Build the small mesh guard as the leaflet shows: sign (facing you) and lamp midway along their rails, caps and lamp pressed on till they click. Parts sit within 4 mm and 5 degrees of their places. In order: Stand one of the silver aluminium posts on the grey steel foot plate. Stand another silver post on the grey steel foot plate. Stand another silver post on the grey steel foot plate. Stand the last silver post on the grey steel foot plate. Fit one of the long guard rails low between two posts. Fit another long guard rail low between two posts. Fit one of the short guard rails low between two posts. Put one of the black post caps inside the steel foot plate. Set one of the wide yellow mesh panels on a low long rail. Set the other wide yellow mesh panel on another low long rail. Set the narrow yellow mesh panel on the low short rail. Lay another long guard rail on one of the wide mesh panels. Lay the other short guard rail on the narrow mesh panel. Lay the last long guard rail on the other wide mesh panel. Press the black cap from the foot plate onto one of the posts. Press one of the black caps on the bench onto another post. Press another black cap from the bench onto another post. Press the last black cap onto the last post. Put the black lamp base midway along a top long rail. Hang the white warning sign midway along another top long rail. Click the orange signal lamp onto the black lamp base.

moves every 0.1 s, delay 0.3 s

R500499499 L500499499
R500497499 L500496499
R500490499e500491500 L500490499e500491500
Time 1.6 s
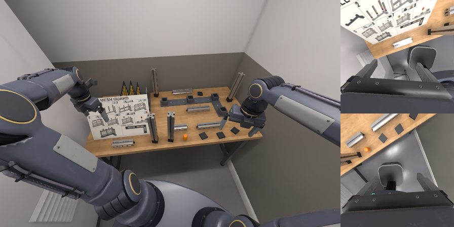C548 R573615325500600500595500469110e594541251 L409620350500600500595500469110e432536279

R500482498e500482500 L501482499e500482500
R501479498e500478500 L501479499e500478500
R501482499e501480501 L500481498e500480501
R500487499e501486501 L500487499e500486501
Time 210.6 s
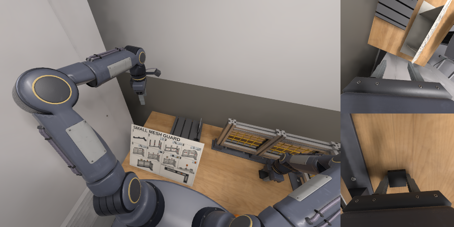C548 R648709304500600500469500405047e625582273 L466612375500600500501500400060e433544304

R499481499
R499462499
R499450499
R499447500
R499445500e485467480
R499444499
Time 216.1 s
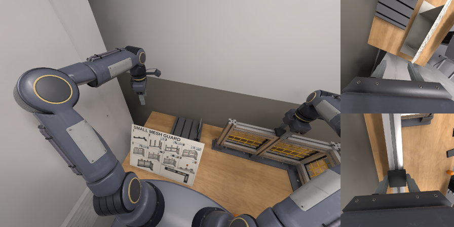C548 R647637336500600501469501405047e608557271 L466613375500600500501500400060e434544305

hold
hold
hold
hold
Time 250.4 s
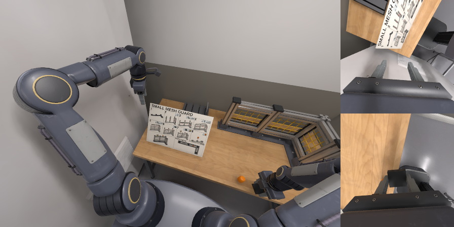C548 R620690283500600500498500400047e609556266 L467612375500600500501500400060e434544304

B541465500
B546461500
B549460500
B550459500
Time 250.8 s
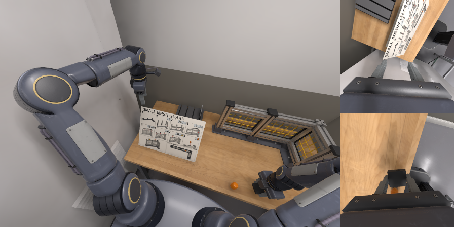C548 R620690283500600500498500400047e606556265 L467612375500600500501500400060e431544303

B550458500
B547460500
R500499499 B543464500
B539468500
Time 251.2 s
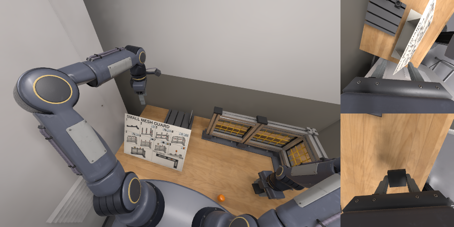C548 R620690283500600500498500400047e605556264 L466612375500600500501500400060e430544302

B531474499
B524480499
B515487500
B507494500
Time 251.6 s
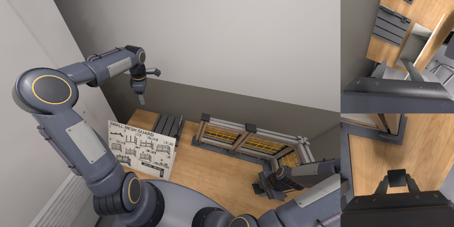C548 R619690282500600500498500400047e605555264 L466612375500600500501500400060e431544302

hold
hold
hold
hold
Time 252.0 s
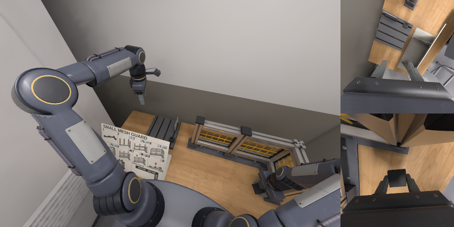C548 R619690282500600500498500400047e607555266 L466612375500600500501500400060e433544303

hold
hold
R499483499
R500466499
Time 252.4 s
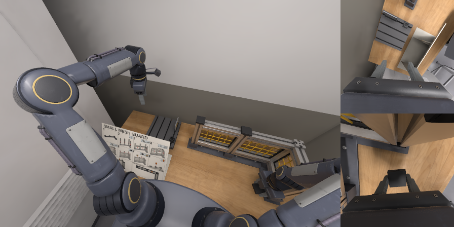C548 R619690283500600500498500400047e608556266 L466612375500600500501500400060e433544304

R500455499
R499451499
R499450499
R500449499
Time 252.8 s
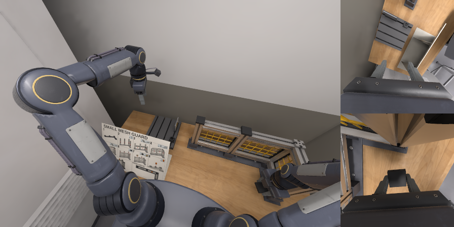C548 R620681283500600500498500400047e604550261 L466612375500600500501500400060e433544304

R501448500
R503449502
R506451505500501500500
R510453509500503500500
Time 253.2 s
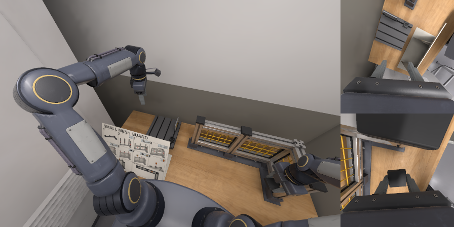C548 R620661283500600500498500400047e593539245 L466612375500600500501500400060e433544304

R517457516500504500500
R524465523499505500500
R530477529499506501500
R534487534500507500500
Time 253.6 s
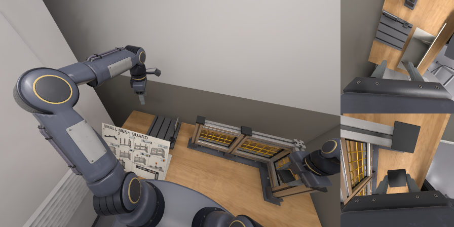C548 R623637286500600501495501400047e586536232 L466612375500600500501500400060e433544305

R536492535501508500500
R536492534501508500500
R535492533500507499500
R536493534500507499500
